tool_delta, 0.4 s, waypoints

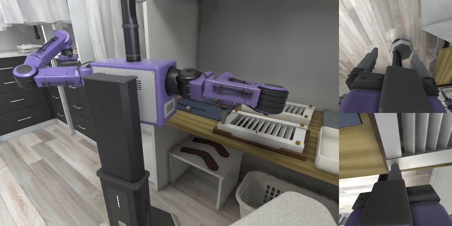R 285 448 921, 0 100 0, 80 0 -60, 0. L -597 238 1135, 0 100 0, 90 0 43, 94. Base. Camera 528, -1 40 92, 100 2 0

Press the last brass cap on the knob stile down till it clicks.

R500500519500500500500 L500500500 B500500500
